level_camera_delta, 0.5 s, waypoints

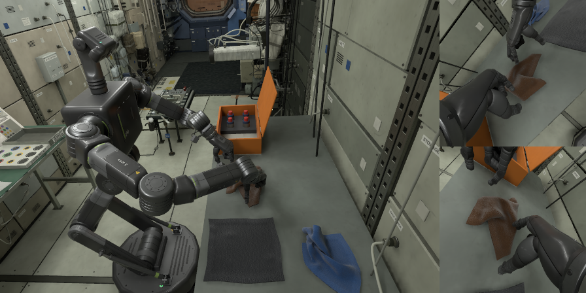R 75 739 783, 0 100 0, 41 0 91, 96, tips 15 -12 123, 23 106 124, 6 104 125, -10 40 64, -22 39 58. L -29 695 922, 0 100 1, -94 0 33, 21, tips 15 -21 124, 15 -72 126, 6 -43 74, -10 -40 66, -22 -39 59. Base. Camera 797, -4 55 84, 100 7 0

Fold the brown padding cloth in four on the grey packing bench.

R500500500500500500499i500501500m500501500r500500502l501500502 L500500500500500500546t500528500i506471500m498468548r500500500l500500499 B500500500
